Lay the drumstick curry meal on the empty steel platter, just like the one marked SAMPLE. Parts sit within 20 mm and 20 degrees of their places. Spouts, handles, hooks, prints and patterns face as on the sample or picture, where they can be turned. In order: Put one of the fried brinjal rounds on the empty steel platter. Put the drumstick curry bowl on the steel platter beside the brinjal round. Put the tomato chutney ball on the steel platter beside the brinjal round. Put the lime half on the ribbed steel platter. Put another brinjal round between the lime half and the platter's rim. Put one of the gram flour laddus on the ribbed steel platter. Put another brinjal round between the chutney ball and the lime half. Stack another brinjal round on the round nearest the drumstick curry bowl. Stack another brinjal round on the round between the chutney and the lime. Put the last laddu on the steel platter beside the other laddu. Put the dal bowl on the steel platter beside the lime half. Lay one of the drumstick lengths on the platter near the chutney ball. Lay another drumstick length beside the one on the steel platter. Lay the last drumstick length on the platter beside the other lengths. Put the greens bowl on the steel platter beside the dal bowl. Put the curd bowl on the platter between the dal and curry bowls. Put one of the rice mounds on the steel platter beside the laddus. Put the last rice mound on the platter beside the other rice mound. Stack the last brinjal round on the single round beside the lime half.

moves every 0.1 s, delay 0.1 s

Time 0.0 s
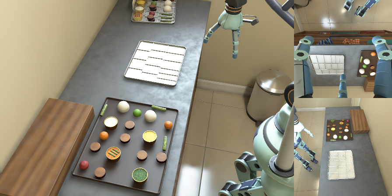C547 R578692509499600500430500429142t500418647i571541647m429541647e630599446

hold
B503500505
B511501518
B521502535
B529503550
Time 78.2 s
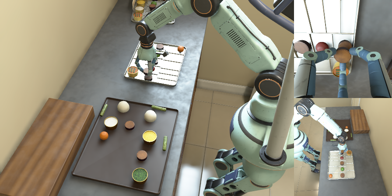C547 R497753537500600499430500428036t500473646i522513646m478513646e552636497

hold
R499502499
R498507498501500500500
R497512497
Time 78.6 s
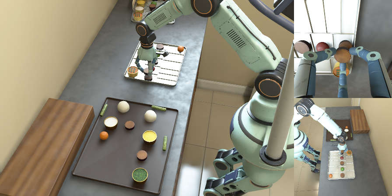C547 R497753537500600500430500428036t500473646i523512646m478513646e552636497

R497511497
R498507498500499501500
hold
R500501500500500500500
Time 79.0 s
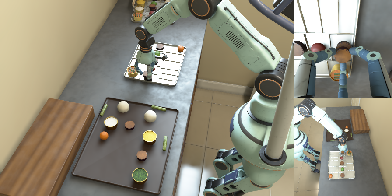C547 R496758536499600501431500428036t500473646i523512646m478513646e550638497

hold
hold
Rt500504499i496498499m504497499
R501498500t500501500i499499500m501499500
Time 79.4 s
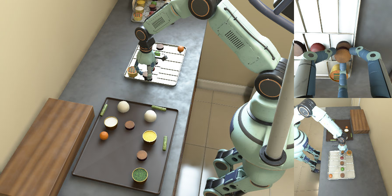C547 R496758536500600501430500428036t500473646i523512646m478513646e550638498

R501493500t500499500i501501500m499501500
R500488498t500497500i503501500m497502500
R497482487t500495500i504502500m496503500
R493479474t500491500i508505500m492505500
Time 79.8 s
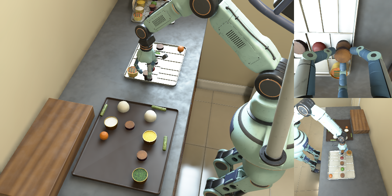C547 R495753534500600500430500428043t500470646i526513647m475515647e551635495

R491484461t500493500
R489491453
R488496450
R488498450
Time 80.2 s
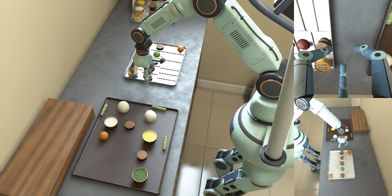C547 R491748514500600501430500428057t500463646i532518647m468518647e551629485

R488499449i500501500
R488500450
R488500450
R488500450
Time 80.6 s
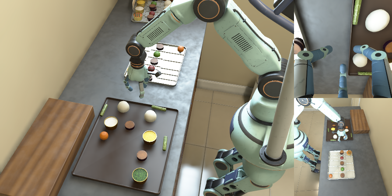C547 R485748492500600501430500428058t500463646i532518647m468519647e549628475

R488501450
R488502450
R488503450
R489504452
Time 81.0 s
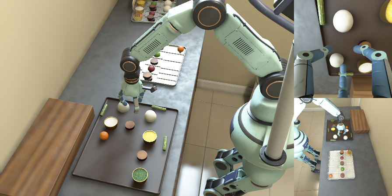C547 R480749470500600501430500428058t500463646i532518647m468519647e546629465

R492508464
R494510476
R496507488
hold
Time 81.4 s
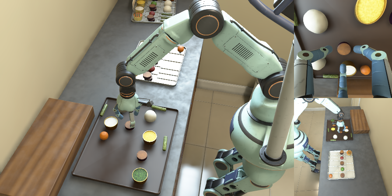C547 R477752458500600500431500428058t500463646i532519647m468519647e543631460

hold
hold
hold
R500510501500500499500t500505500i496497500m504497500
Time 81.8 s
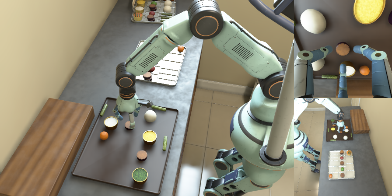C547 R477752458500600500431500428058t500463646i532519647m468519647e543632459

R500520501
R499520501t500505500i495497500m504497500
R499515500t500505500i495498500m505497500
R500510500t500504500i495498500m505498500
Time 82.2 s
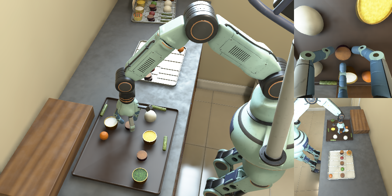C547 R477760458501600500430501428045t500469646i527515647m473515647e539636460

R500505500t500504500i495498500m505498500
Rt500504500i496497500m505498500
Rt500504500i496497500m505497500
Rt500502499i496498498m503498498
Rt500505498i492496497m507496497
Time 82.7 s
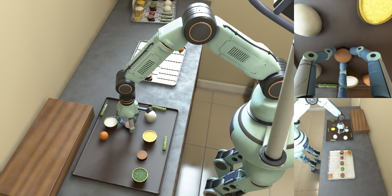C547 R477761458500600500430500428038t500473647i523514647m477513647e538637460

hold
R500494500i494496497
R501487501
R502476507
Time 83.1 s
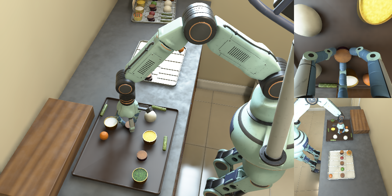C547 R477760458501600500430500428036t500473646i522513646m478513647e539636460

R504470516
R508475531
R511485544
R512493550
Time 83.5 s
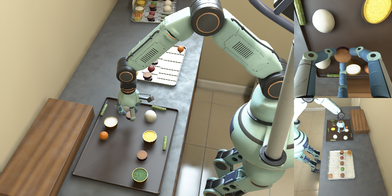C547 R480748468500600500431500428036t500473646i522513646m478513647e546628466

R513498551
R513499552500500500500
R513499551
R513500551
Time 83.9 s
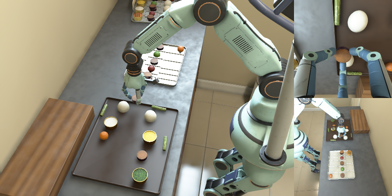C547 R485747488500600500431500428036t500473646i522513646m478513647e549628473

R512500551
R512500552
R513500551
R513500552
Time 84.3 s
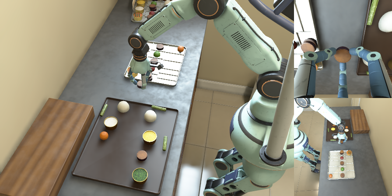C547 R490747511500600499431500428036t500473646i522513646m478513647e551629484

R513501551500500500500
R513500552
R513500551
R513501551
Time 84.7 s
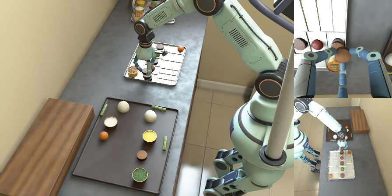C547 R496747534500600499431499428036t500473646i522513646m478513647e553632495

R513503551
R512506550i495497498m506496497
R511509548
R509514536
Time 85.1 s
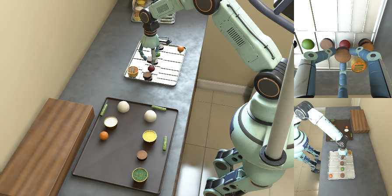C547 R502749556500600499431500428036t500473646i522513646m478513646e555640506

R506516521
R502511509
hold
hold
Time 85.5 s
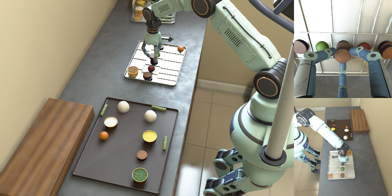C547 R504754567500600499431500428036t500473646i522513646m478512646e555647513

hold
R501505500
R501509501
R501508501501501501500
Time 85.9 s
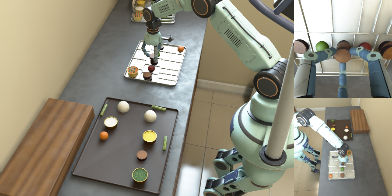C547 R505755567500600500431500428036t500473646i523513646m478512646e555647513

R501505500
R501502499500500500500
hold
hold
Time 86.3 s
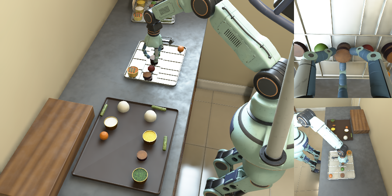C547 R505757567500600500430500428036t500473646i523513646m478512646e555648513

Rt500503499i497498499m503498499
R500498500t500500499i499500500m501500500
R500492500t500498500i502501500m498501500
R499486498t500496500i504502500m496502500
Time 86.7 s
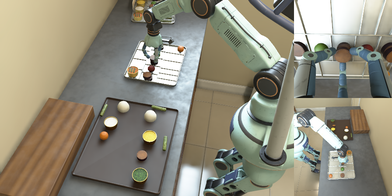C547 R505756567500600500430500428039t500472646i524514646m477513646e555647513

R493482485500501500500t500493500i506503500m494504500
R487480470500502500500i505503500m494504500
R482486458500504500500t500497500m496503500
R479492452500505500500
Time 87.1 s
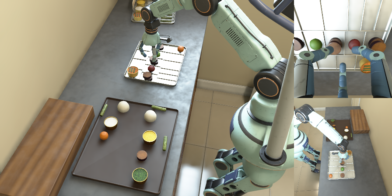C547 R500749556499600501428500431052t500465646i529517646m471517646e554640505

R478497450500506499500
R477499450499507500500
R477500450499507500500
R478500449500506500500
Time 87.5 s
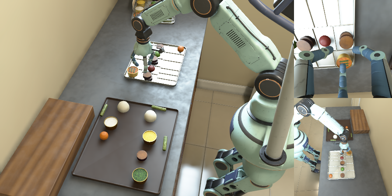C547 R491748536500600500422500437053t500466646i529517646m470517646e551636497

R478500450500506500500
R478500450499507500500
R477500450499507500500
R477500450500506500500
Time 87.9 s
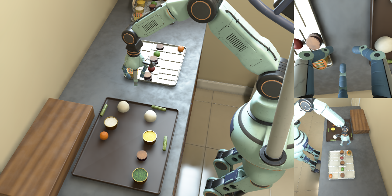C547 R481748514500600500416500445053t500466646i529517646m470517646e547635487

R477500449500506500500
R478500449499507500500
R478500450499507500500
R478500450500506500500
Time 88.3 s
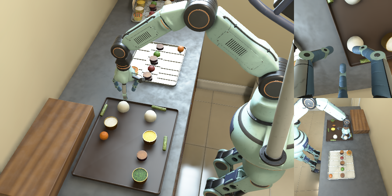C547 R471748492500600500411500454053t500466646i529517646m470517646e542636476

R478500450500506501500
R477500450499506501500
R477501449499507500500
R477501450500507500500
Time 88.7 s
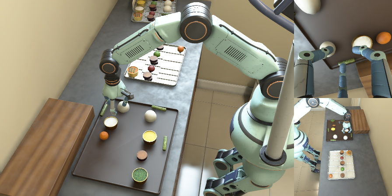C547 R460748467500600500407500464053t500466646i529517646m470517646e535642463

R478503450500506500500
R479505453499506500500
R483508463499504501500
R489510474500502501500
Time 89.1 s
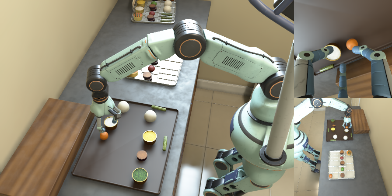C547 R451750447500600500404500472053t500466646i529517646m470517646e530651453

R495507487
R498503496
hold
hold
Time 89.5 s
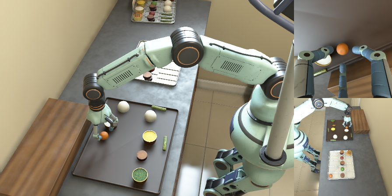C547 R450752443500600500404500473053t500466646i529517646m470517646e529653451

R501509501t500504500i496498500m504498500
R502518500
R501519500t500504500m504498500
R500514500t500504500i496498500m504498500
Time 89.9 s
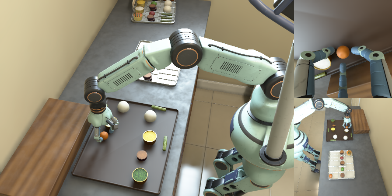C547 R451757443500600500404500473046t500469646i526515646m473516646e528655451

R500509500t500504500i496498500m504498500
R500504500t500504500i496498500m504498500
Rt500504500i496498500m504498500
Rt500504500i497498500m504498500
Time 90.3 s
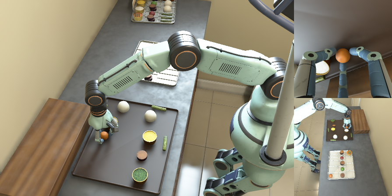C547 R450760443500600500404500473035t500474646i522513646m478513646e527657451

R500500500t500504500i496498500m504498500
Rt500501500i499499500m501499500
R500499500t500503499i495497498m505497498
R500493500t500505498i493496497m507496497
R501486502t500506498i492495497m508495497
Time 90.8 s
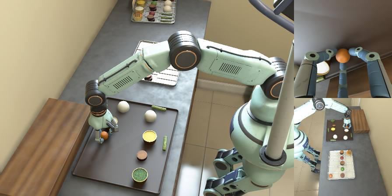C547 R450759443500600500404500473031t500476646i520512646m480512646e527656451

R505475509m507496497
R510469518
R517475532i494496497
R523487543
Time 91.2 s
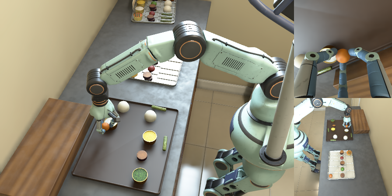C547 R453749449499600500404500473030t500476646i520512646m480512646e531649454

R526494549
R527497549
R527499549
R526500549
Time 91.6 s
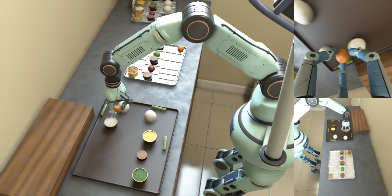C547 R466746473500600500404500473030t500476646i520512646m480512646e539636466

R526500550
R527500550500500499500
R526500549
R526500549500500500500
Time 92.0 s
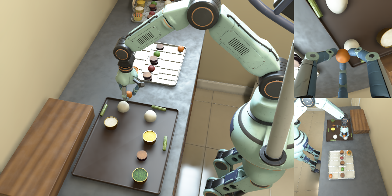C547 R478746495500600500404500473030t500476646i520512646m480512646e545632477

R526500549
R527500549
R527500549
R526499549
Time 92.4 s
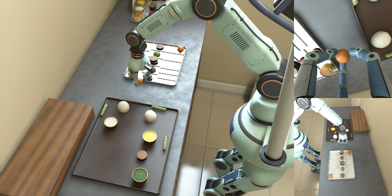C547 R488746514499600499404499473030t500476646i520512646m480512646e550630484

R526500549
R526500549
R526500549
R526500549
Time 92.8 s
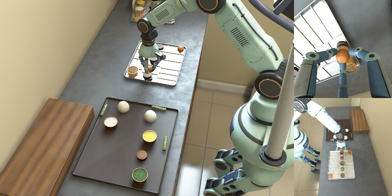C547 R500746536500600499404499473030t500476646i520512646m480512646e555630494

R527500549
R527500550
R526500550500500500500
R526500549t500506498i495495498
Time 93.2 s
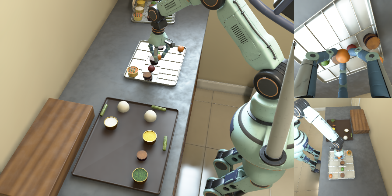C547 R513746560500600499404499473030t500476646i520512646m480512646e561635507

R526501549
R526502550
R526504549
R525507546
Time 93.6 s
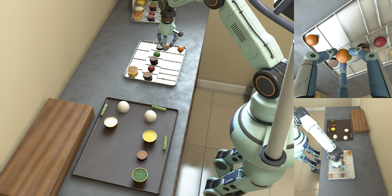C547 R523747579500600499404499473030t500477646i520511646m480512646e565640516

R519511536
R512513523
R506509511
hold
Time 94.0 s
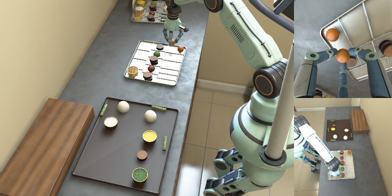C547 R531752593500600499404500473030t500477646i520511646m480512646e569650526

hold
R499500499i493496498m506496498
hold
hold
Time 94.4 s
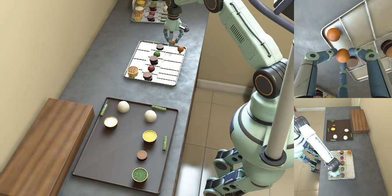C547 R531752593500600500404500473030t500477646i520511647m480512646e568650526

R501510500
R501519499
R500519499
R500514500
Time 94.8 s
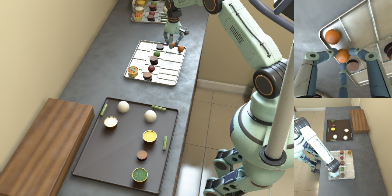C547 R531757593500600500404500473030t500477646i520512647m480512646e568652526

R500509500
R500504500
hold
R500501500
